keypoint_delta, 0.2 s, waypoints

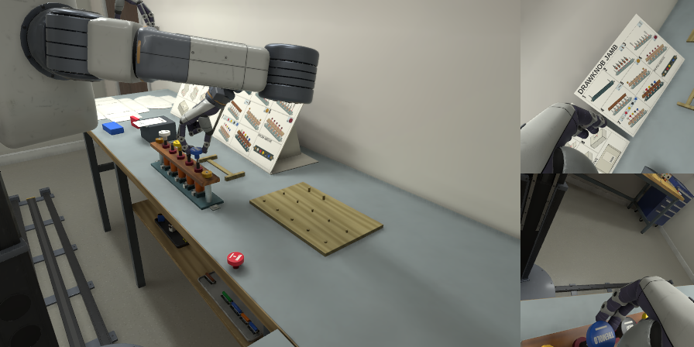R -175 360 946, -1 100 -1, -99 -1 11, 27, tips 15 25 124, 25 67 126, 7 67 125, -10 43 56, -22 42 51. L -434 76 1362, 0 100 0, -99 0 -13, 96, tips 15 12 123, 21 -106 124, 4 -106 125, -13 -107 122, -28 -104 102. Base. Camera 509, 0 42 91, 100 1 0

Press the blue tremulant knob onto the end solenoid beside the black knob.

R502505501483500501512500499t504530489i497482494m499486494r500499500l500500500 L500500500
